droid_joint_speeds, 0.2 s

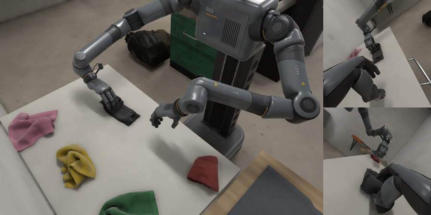R joints 39 53 -37 64 129 -79 -92, 572 -245 148, -1 44 -90, 1 90 44, 30, tips 17 27 122, 26 72 124, 6 74 124, -15 72 121. L joints 38 52 -45 118 72 -62 -12, 512 59 215, 0 -1 -100, -32 95 -1, 43, tips 17 -17 124, 26 -76 125, 6 -77 125, -15 -77 121. Torso joints 637. Base. Camera 942 458 953, -48 -47 -74, -70 71 0

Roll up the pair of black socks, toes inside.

[-0.01, -0.09, 0.07, -0.18, 0.08, -0.11, -0.12, 0.78, 0.000, 0.013, -0.004, -0.001, -0.014, -0.005, 0.000, -0.014, -0.002, 0.001, -0.012, 0.000, 0.00, 0.00, 0.00, 0.00, 0.00, 0.00, 0.00, 0.55, 0.000, 0.000, 0.000, 0.000, 0.000, 0.000, 0.000, 0.000, 0.000, 0.000, 0.000, 0.000, 0.000, 0.000, 0.000, 0.00]
